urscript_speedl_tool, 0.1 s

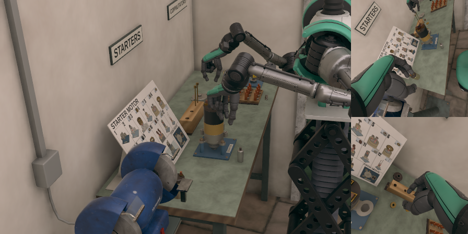R 111 701 1795, 0 100 0, -92 0 38, 11, tips 15 28 124, 15 65 126, 7 43 74, -10 41 65, -21 39 59. L 122 613 1245, 0 100 1, 38 1 -93, 24, tips 15 -27 124, 23 -67 125, 6 -66 125, -10 -41 66, -21 -39 60. Base. Camera 956, -2 44 90, 100 5 0

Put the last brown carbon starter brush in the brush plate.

speedl(in_tool([-0.206, 0.101, 0.059, 0.01, 0.01, 0.10]), a=5) # right
rq_move(226) # right
set_thumb([0.000, 0.000, 0.000]) # right
set_index([0.000, 0.000, 0.000]) # right
set_middle([0.000, 0.000, 0.000]) # right
set_ring([0.000, 0.000, 0.000]) # right
set_little([0.000, 0.000, 0.000]) # right
speedl(in_tool([0.000, 0.000, 0.000, 0.00, 0.00, 0.00]), a=5) # left
rq_move(190) # left
set_thumb([0.000, 0.000, 0.000]) # left
set_index([0.000, 0.000, 0.000]) # left
set_middle([0.000, 0.000, 0.000]) # left
set_ring([0.000, 0.000, 0.000]) # left
set_little([0.000, 0.000, 0.000]) # left
set_base([0.000, 0.000, 0.00])
